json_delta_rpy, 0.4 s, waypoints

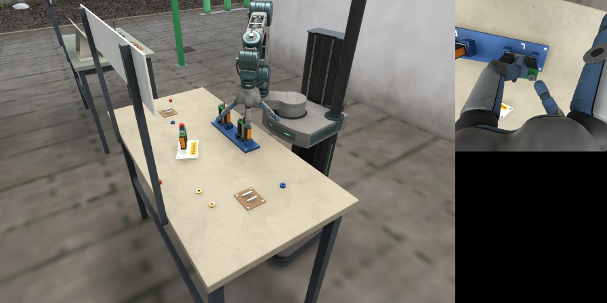R 347 19 126, 0 0 -100, 64 77 0, 23, tips 0 -21 158, 124 0 138, 0 21 158, -124 0 138. Base. Camera 1042 828 732, -48 -66 -58, -80 60 -2

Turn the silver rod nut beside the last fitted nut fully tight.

{"arm": {"position": {"x": 0.2, "y": 0.4, "z": -0.5}, "rotation": {"roll": 0.1, "pitch": -0.1, "yaw": -0.3}, "grip": 0.08, "thumb": {"thumb_x": 0.0, "thumb_y": 6.0, "thumb_z": 0.0}, "index": {"index_x": 0.1, "index_y": 0.0, "index_z": -0.5}, "middle": {"middle_x": 0.0, "middle_y": -5.0, "middle_z": 0.0}, "ring": {"ring_x": 0.4, "ring_y": 0.0, "ring_z": 0.4}}}
